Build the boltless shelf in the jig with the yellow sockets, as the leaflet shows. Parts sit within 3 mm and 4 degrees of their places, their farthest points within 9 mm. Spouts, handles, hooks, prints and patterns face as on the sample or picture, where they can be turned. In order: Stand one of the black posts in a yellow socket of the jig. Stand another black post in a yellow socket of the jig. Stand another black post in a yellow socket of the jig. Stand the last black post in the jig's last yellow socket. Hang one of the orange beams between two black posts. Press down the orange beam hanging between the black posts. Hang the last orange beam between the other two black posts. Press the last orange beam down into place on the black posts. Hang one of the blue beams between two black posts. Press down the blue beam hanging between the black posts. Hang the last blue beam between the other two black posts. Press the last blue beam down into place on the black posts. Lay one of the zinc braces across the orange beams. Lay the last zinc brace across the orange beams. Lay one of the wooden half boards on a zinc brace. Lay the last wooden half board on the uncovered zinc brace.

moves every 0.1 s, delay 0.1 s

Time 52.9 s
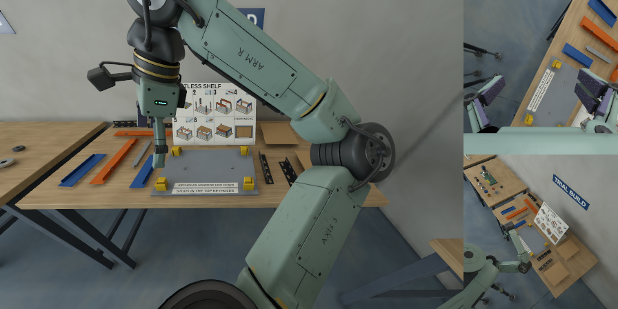C539 R455545324465593501456482588120e549540308 E480539

hold
R500497500
R500490500e500490500
R500482500e500482500
R500478500e500477500
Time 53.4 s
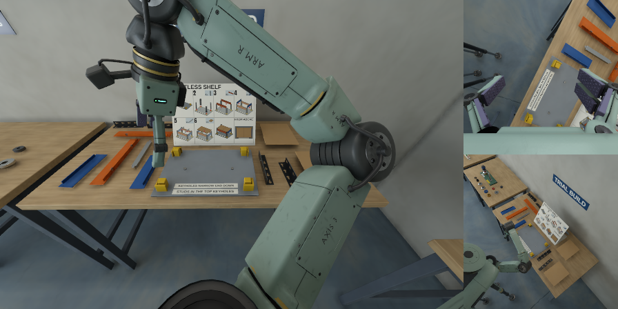C539 R455545324464593501456482588120e549539308 E480539

R500481500e501480500
R500487500e501486500
hold
hold
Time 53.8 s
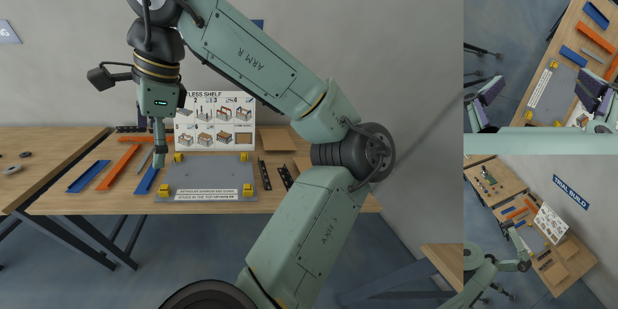C539 R455546324465593501456482588120e549540308 E480539

hold
hold
R498501503498504500460
R496503508495509500460
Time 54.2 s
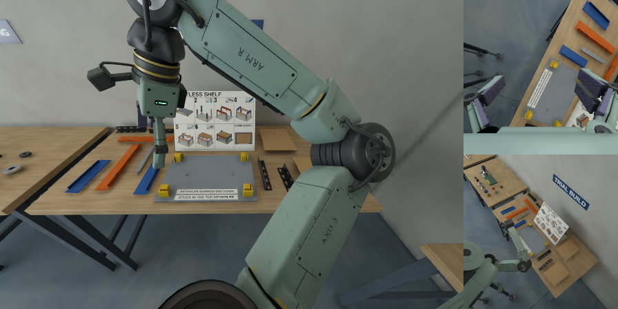C539 R455546324465593501458483589120e549540308 E480539

R494505514492515501460
R492507519489520501460
R491509522487524501460
R490510524486527500460e492498506
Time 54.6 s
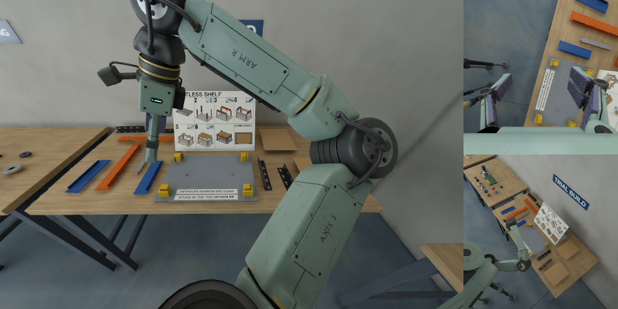C539 R452548330464593497478494597095e548538308 E480539

R490510525486528499460e490502511
R490511526486529499460e489501511
R490511526486529498460e488505513
R491512525487528497463e488503511
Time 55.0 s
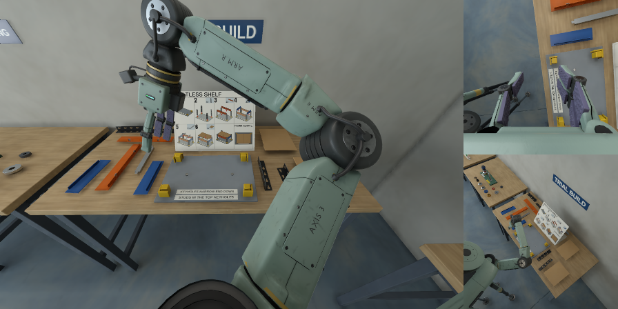C539 R448552340463593493519515597059e544538311 E480539

R491513526487528497500e487504512
R492513526488529496500e487504512
R493514527488530495500e486501510
R493514527488529495500e486501510
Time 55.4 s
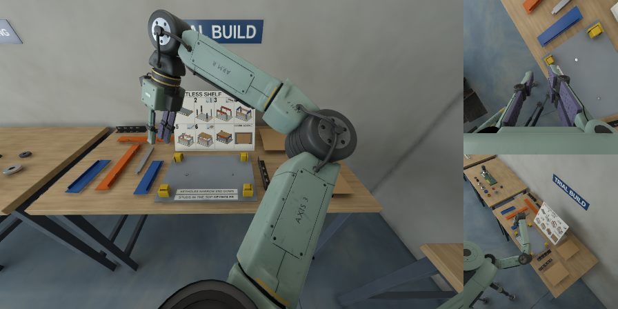C539 R444558353464593490560531573026e537539317 E480539

R494513525489527495500e485505512
R495513523491525495500e487503510
R496510518494519496500
R498506512496513497500
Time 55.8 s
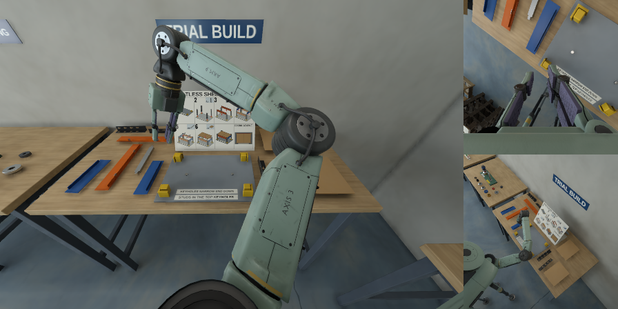C539 R442563361467594488582535546026e532541321 E480539

R499503505
R499501502500502500500
hold
hold
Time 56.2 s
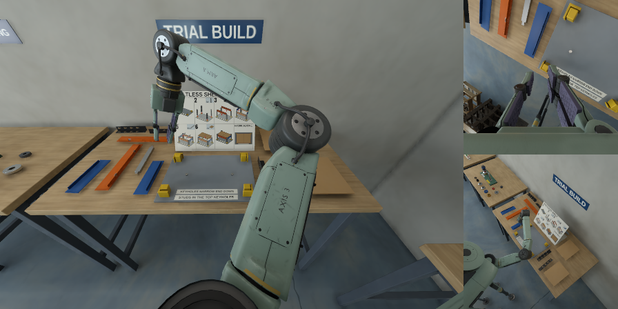C539 R442564364467594489586534538026e531540322 E480539

hold
B501502499
B503506498
B506510496
B509514494
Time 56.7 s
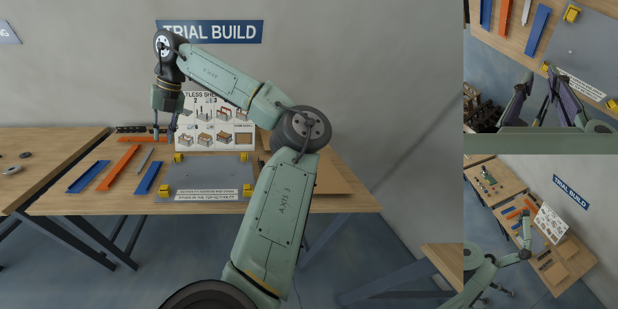C539 R442564364467594489586535538026e530540322 E480539

B511518491
B513522490
B515526488
B518529487
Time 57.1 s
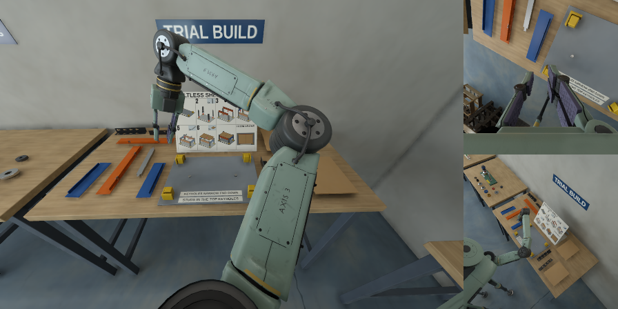C539 R442564364467594489586535538026e531540322 E480539

B520532485
B521535485
B522538484
B524540482
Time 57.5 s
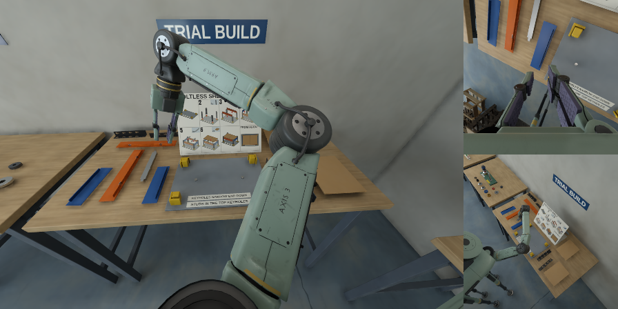C539 R442564364467594489586535538026e529540322 E480539

B526542480
B527543480
B527545480
B528545480
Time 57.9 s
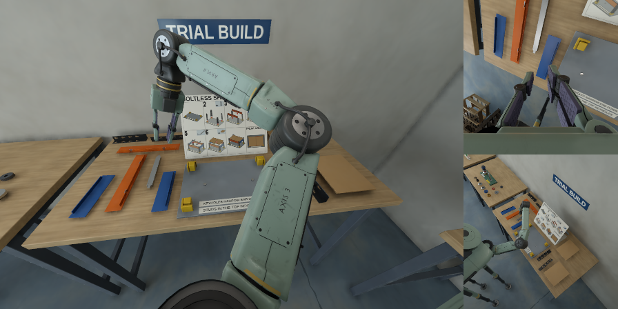C539 R442564364467594489586535538026e531540322 E480539

B528547479
B529547479
B528546480
B528545480
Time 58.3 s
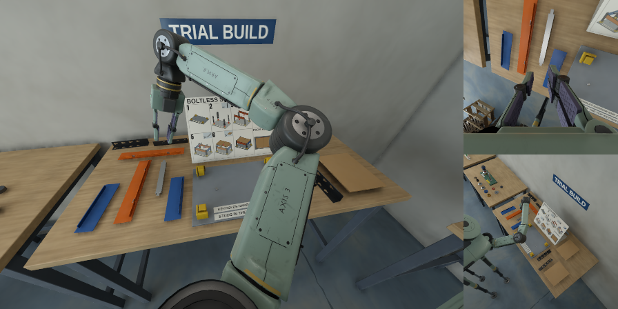C539 R442564364467594489586534538026e529540322 E480539

B527544480
B526542481
B525542481
B524539482
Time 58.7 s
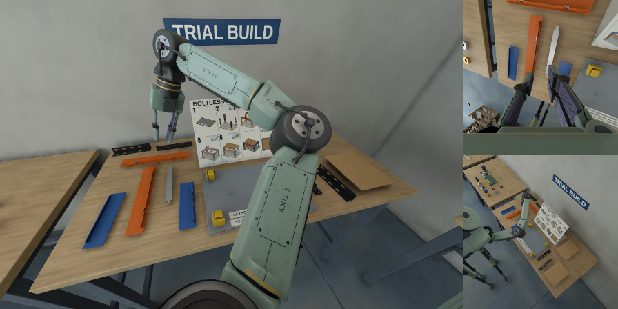C539 R442564364467594489586535538026e529540322 E480539

B522536484
B521534485
B519531486
B516527487
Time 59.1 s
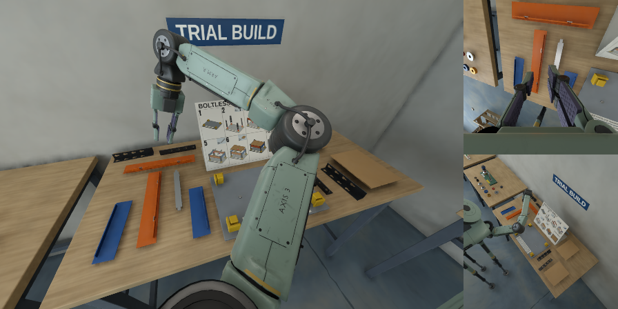C539 R442564364467594489586534538026e530540322 E480539

B514524489
B512520491
B510516493
R501500500 B507513495
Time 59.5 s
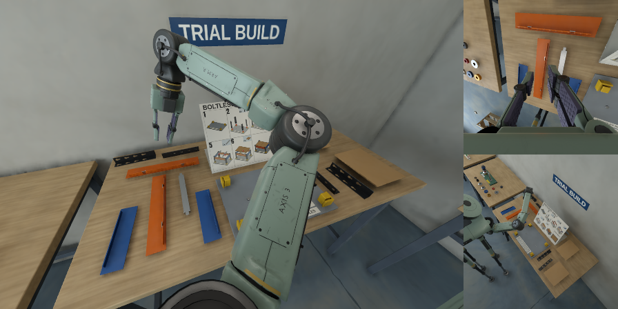C539 R442564364467594489586534538026e531540322 E480539

B505509496
hold
hold
hold
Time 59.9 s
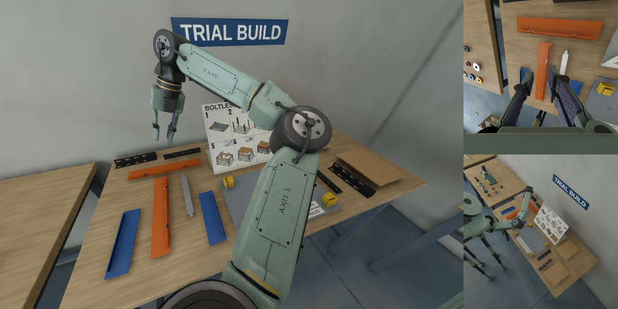C539 R442564364467594489586534538026e531540321 E480539

hold
hold
hold
hold
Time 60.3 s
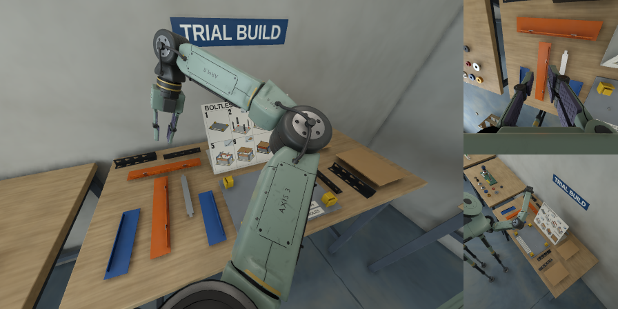C539 R442564364467594489586534538026e531540321 E480539

R497504503498504499500
R492510507497509498500
R487517512494516496500e485509512
R483522516492521495500e481512515
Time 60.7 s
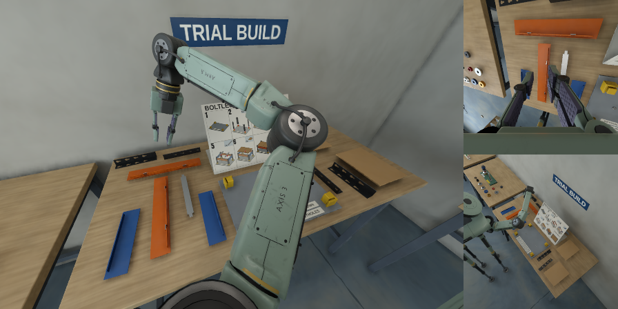C539 R439568366469594489591533526026e528541324 E480539

R482527521491525494500e477508514
R482528524492528492500e474502511
R485528525493530492500
R488527527494530491500
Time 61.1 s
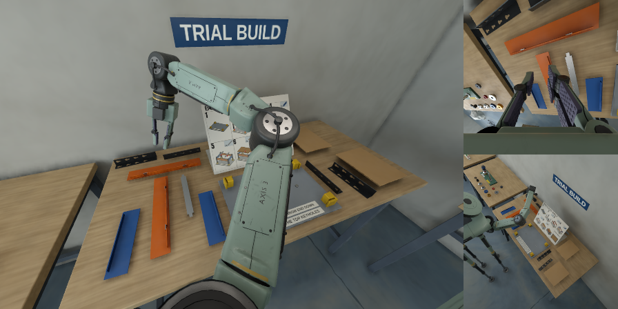C539 R433578374473595487596526491026e520543328 E480539

R493525529495531491500
R496523531496531490500
R501520533497531490500
R505519535499531490500
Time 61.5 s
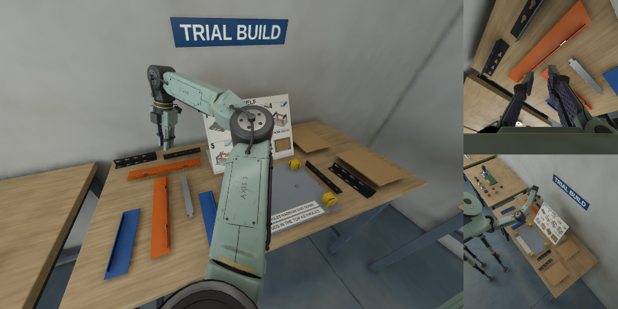C539 R430588386481598490585511449026e509544332 E480539

R510516536501530491500
R514515538502530490500
R515514536502528491500
R515516533503525491500
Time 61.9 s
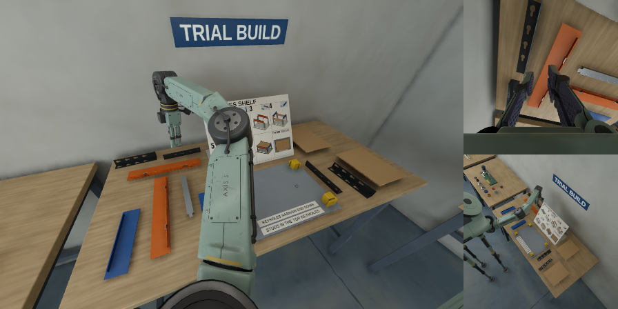C539 R436596403493600496553500415026e495546335 E480539

R512518526503518494500
R509520517503512496500
R505517509502506498500
R502513504501503499500
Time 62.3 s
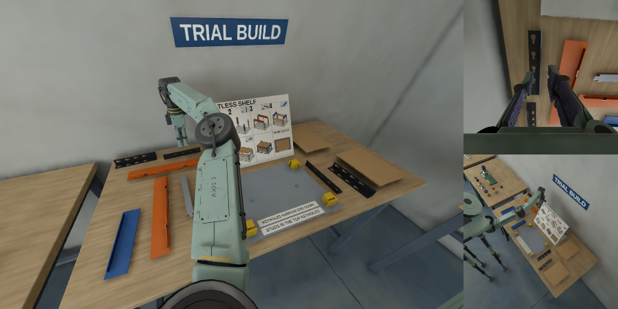C539 R440603411499600500535500407026e490550336 E480539

R500507501
R500502500
hold
hold
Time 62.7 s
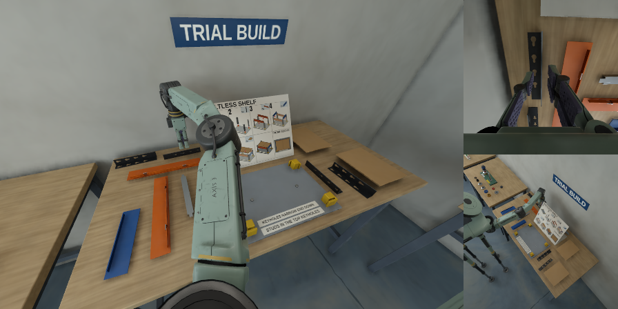C539 R440605411499600500534500406026e490551336 E480539

R501505500
R502511500500499499500
R502518500
R502522500500500499500
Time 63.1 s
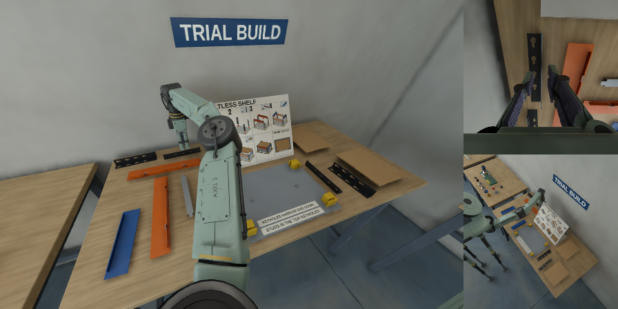C539 R440609411500600500535500406026e491552337 E480539

R502522500
R501518500
R500512500
R499507500
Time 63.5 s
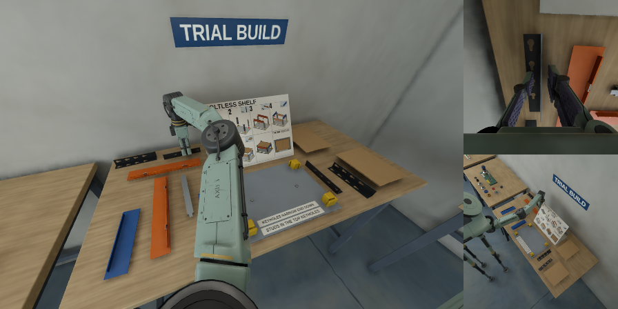C539 R441616411501600500534500406026e493555337 E480539

R500503500
R500502500
hold
hold
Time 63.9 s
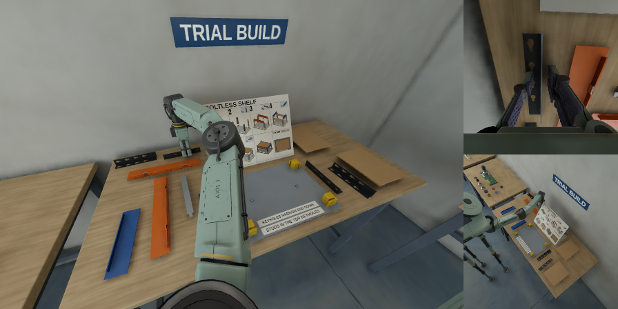C539 R441618411501600500534500406026e493556338 E480539

R500499500500500500474
hold
hold
hold
hold
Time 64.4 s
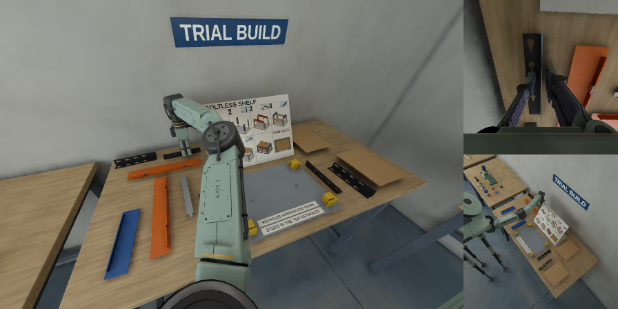C539 R441617411501600500534500406011e493556338 E480539

hold
hold
hold
hold
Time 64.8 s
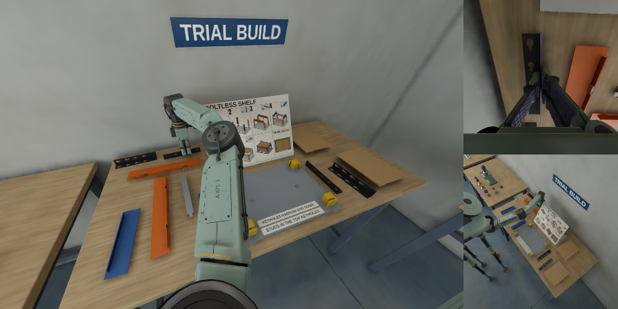C539 R441617411501600500534500406002e493556338 E480539

hold
hold
hold
R500497500
R500493500
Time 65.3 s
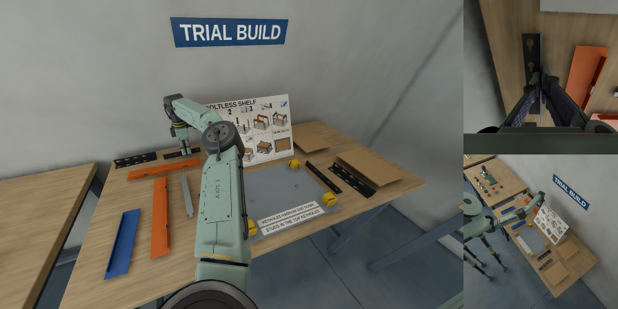C539 R441617411501600500534500406002e493556338 E480539

R500486500
R500480500
R500474500
R500471500
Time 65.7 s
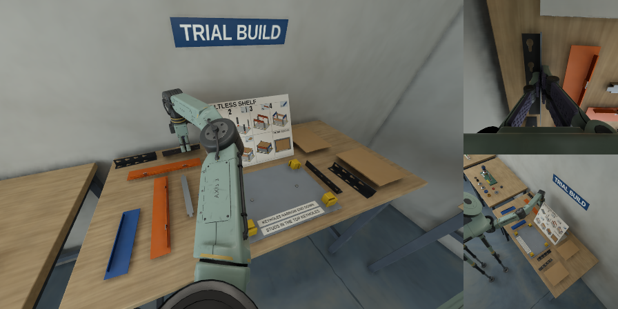C539 R441610411501600500535500406002e492553337 E480539

R499476500
R500483500
R500492500
hold
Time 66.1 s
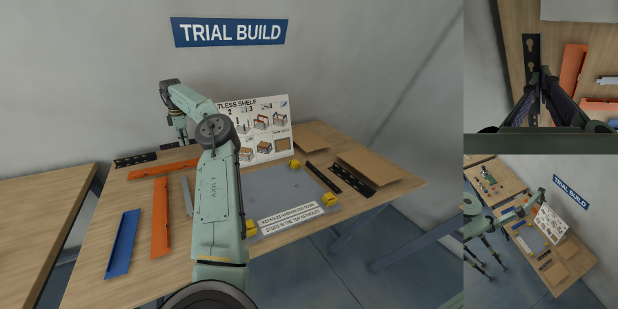C539 R441603411501600500534500406002e490550336 E480539

hold
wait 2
R500499499500499500500
R498500498501497500500
R496501497501494501500
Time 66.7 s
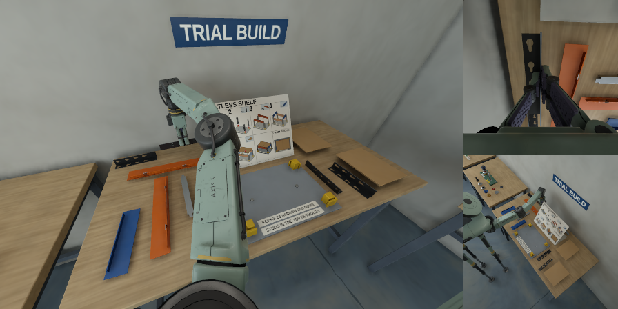C539 R441603411501600500535500406002e490550336 E480539

R494502494502492502500
R492502491503488502500
R489502488504484503500
R485503485505480504500e520490495
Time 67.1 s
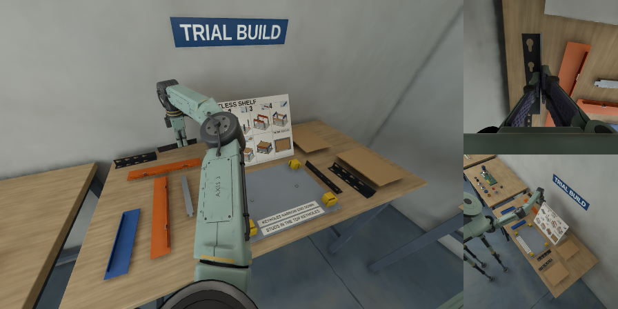C539 R438604408499600504548504413002e496548335 E480539

R482503480505475505500e522488493
R481502475505470506500e524490493
R477501468506463509500e529493493
R475499461506459512500e531496493
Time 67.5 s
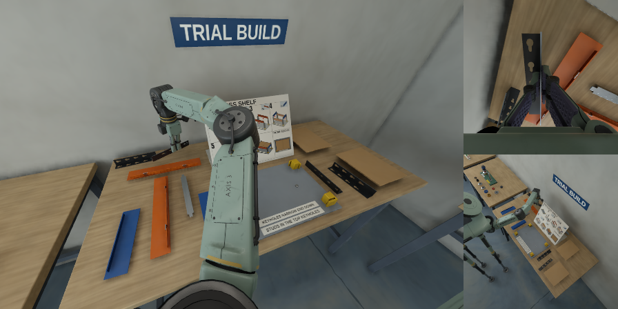C539 R430605399489599510577515438002e506544332 E480539

R475497456504457513500e529501494
R477494454502457513500e525507497
R481492455500460513500e521511499
R484491457498463512500e514512501
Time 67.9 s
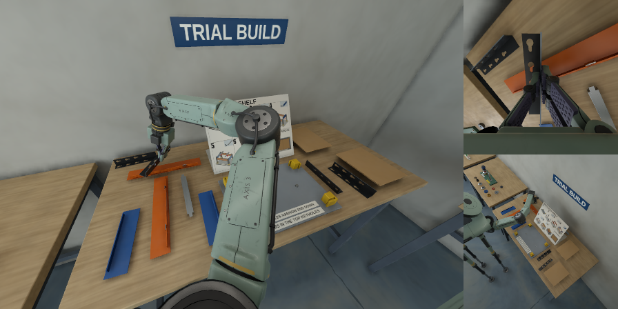C539 R421604384470595504594530486002e514544330 E480539

R486490457497465512500e509512502
R488489457496467511500e504511503
R491489460495471509500e501510503
R494489463495474507500e497508504
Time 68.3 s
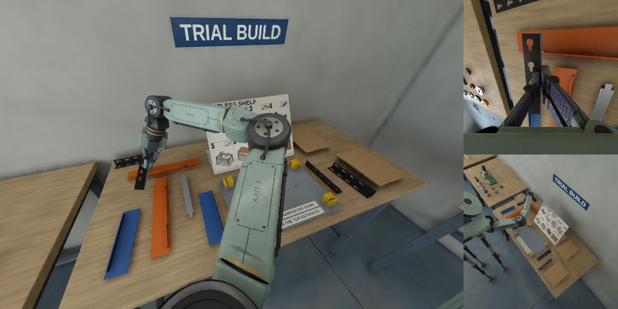C539 R414600364457588481581547535002e519549331 E480539

R496490468495478506500e497506503
R497492475495484505500e497503502
R498495483496489503500
R499497492
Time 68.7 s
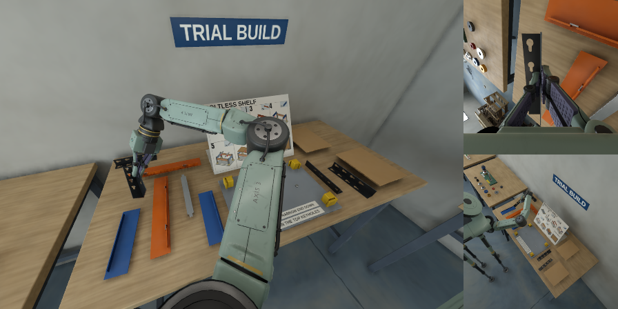C539 R413596353458584465566555552002e518550332 E480539

hold
R500499500500500500500
hold
hold
R505498501
